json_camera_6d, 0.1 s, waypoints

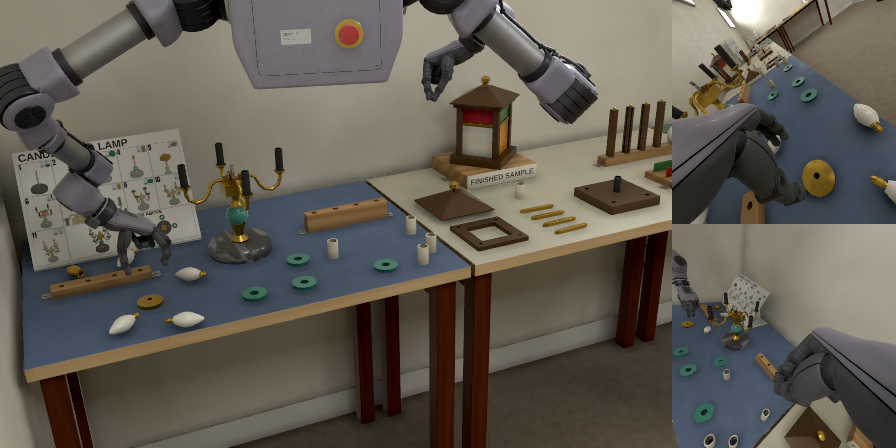R 227 -303 1807, -20 96 18, -77 -27 58, 0, tips 15 41 124, 21 51 125, 5 49 125, -12 41 60, -27 39 55. L -420 89 1706, 13 92 37, -89 27 -36, 66, tips 15 -6 125, 24 -87 126, 5 -87 126, -11 -40 66, -27 -37 59. Base. Camera 831, -5 -92 -40
{"right": {"position": [0.227, -0.303, 1.807], "rotation": [-0.612, 0.022, -0.791, -0.766, -0.267, 0.585], "gripper": 0.000, "thumb": [0.015, 0.041, 0.124], "index": [0.021, 0.051, 0.125], "middle": [0.005, 0.049, 0.125], "ring": [-0.012, 0.041, 0.060], "little": [-0.027, 0.039, 0.055]}, "left": {"position": [-0.420, 0.089, 1.706], "rotation": [0.428, 0.285, -0.858, -0.895, 0.269, -0.357], "gripper": 0.066, "thumb": [0.015, -0.006, 0.125], "index": [0.024, -0.087, 0.126], "middle": [0.005, -0.087, 0.126], "ring": [-0.011, -0.040, 0.066], "little": [-0.027, -0.037, 0.059]}, "base": [0.000, 0.000, 0.000]}

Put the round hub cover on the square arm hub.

{"right": {"position": [0.227, -0.302, 1.807], "rotation": [-0.619, 0.026, -0.785, -0.761, -0.267, 0.591], "gripper": 0.000, "thumb": [0.015, 0.045, 0.122], "index": [0.021, 0.049, 0.124], "middle": [0.005, 0.049, 0.124], "ring": [-0.011, 0.041, 0.060], "little": [-0.027, 0.039, 0.055]}, "left": {"position": [-0.418, 0.111, 1.698], "rotation": [0.386, 0.352, -0.853, -0.921, 0.200, -0.334], "gripper": 0.067, "thumb": [0.015, -0.006, 0.125], "index": [0.024, -0.087, 0.126], "middle": [0.005, -0.087, 0.126], "ring": [-0.011, -0.040, 0.066], "little": [-0.027, -0.037, 0.060]}, "base": [0.000, 0.000, 0.000]}
